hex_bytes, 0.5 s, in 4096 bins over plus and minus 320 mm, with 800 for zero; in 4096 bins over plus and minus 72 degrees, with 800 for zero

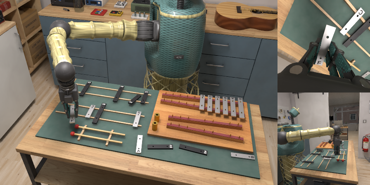R -312 863 962, -1 100 1, 99 1 16, 23. Base. Camera 977, 0 61 79, 100 -1 0

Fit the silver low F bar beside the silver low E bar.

83BB967D180C7FA3D1E05800800800
